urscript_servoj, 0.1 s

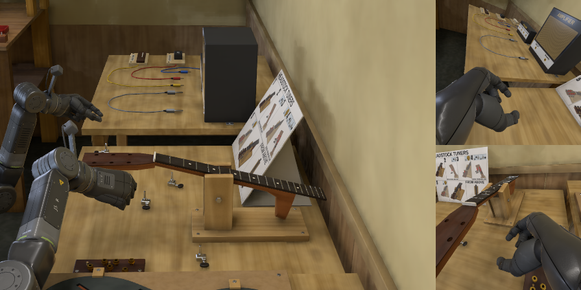R joints 81 56 -57 131 56 -70 103, 490 -103 166, 17 67 -72, 97 -25 0, 21, tips 15 22 125, 15 72 125, 7 44 74, -10 40 66, -21 39 60. L joints 35 22 19 131 3 -99 82, 518 416 163, 82 -20 -53, -21 -98 4, 17, tips 15 -25 124, 15 -69 125, 6 -43 74, -10 -40 65, -21 -39 59. Torso joints 176. Base. Camera 295 -1468 865, 28 88 -39, 96 -30 2
servoj([1.4158, 0.9746, -0.9885, 2.2924, 0.9745, -1.2142, 1.7956]) # right
rq_move(199) # right
set_thumb([0.015, 0.022, 0.125]) # right
set_index([0.015, 0.072, 0.125]) # right
set_middle([0.007, 0.044, 0.074]) # right
set_ring([-0.010, 0.040, 0.066]) # right
set_little([-0.021, 0.039, 0.060]) # right
servoj([0.6118, 0.3807, 0.3265, 2.2907, 0.0504, -1.7237, 1.4315]) # left
rq_move(211) # left
set_thumb([0.015, -0.025, 0.124]) # left
set_index([0.015, -0.069, 0.125]) # left
set_middle([0.006, -0.043, 0.074]) # left
set_ring([-0.010, -0.040, 0.065]) # left
set_little([-0.021, -0.039, 0.059]) # left
set_torso([0.176])
set_base([0.000, 0.000, 0.0000])

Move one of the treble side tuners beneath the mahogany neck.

servoj([1.4175, 0.9741, -0.9879, 2.2921, 0.9756, -1.2156, 1.7955]) # right
servoj([0.4971, 0.4203, 0.3701, 2.1876, 0.0434, -1.6281, 1.4030]) # left
rq_move(202) # left
set_thumb([0.015, -0.022, 0.124]) # left
set_index([0.015, -0.072, 0.125]) # left
set_middle([0.006, -0.043, 0.075]) # left
set_ring([-0.010, -0.040, 0.066]) # left
set_little([-0.022, -0.039, 0.059]) # left
set_base([0.000, 0.000, -0.0001])
